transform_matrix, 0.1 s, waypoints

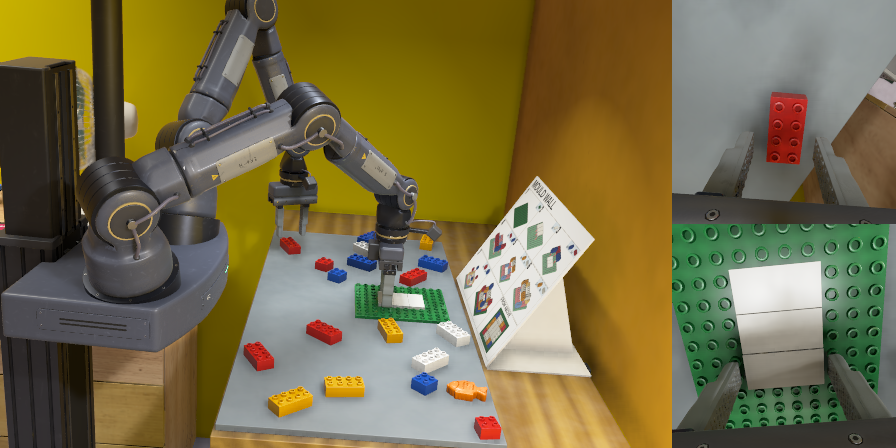R 496 159 36, 0 0 -100, 7 -100 0, 71. L 255 428 60, 0 0 -100, -88 -48 0, 48. Base. Camera 475 -1299 666, -6 95 -32, 99 9 7
right matrix: 0.998 0.070 0.000 0.496 0.070 -0.998 -0.001 0.159 0.000 0.001 -1.000 0.036; gripper: 0.071
left matrix: 0.478 -0.878 0.003 0.255 -0.878 -0.478 -0.002 0.428 0.003 -0.001 -1.000 0.060; gripper: 0.048
base: 0.000 0.000 0.000

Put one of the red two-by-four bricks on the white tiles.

right matrix: 0.998 0.069 0.001 0.496 0.069 -0.998 -0.001 0.159 0.001 0.001 -1.000 0.040
left matrix: 0.478 -0.878 0.003 0.256 -0.878 -0.478 -0.002 0.428 0.003 -0.001 -1.000 0.060
